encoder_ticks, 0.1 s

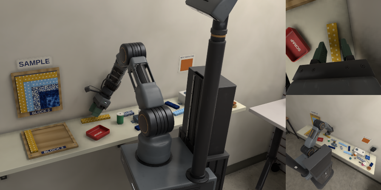R joints 81 42 98 -132 -51 -123, 240 -459 931, 57 8 -82, 13 -99 -1, 41. Torso joints 545. Base. Camera 434 944 1697, -29 -86 -42, -95 30 4
2972,2524,3163,542,1468,646,41,545,0,0,2048

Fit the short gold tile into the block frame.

2972,2529,3162,545,1471,642,41,545,0,0,2048
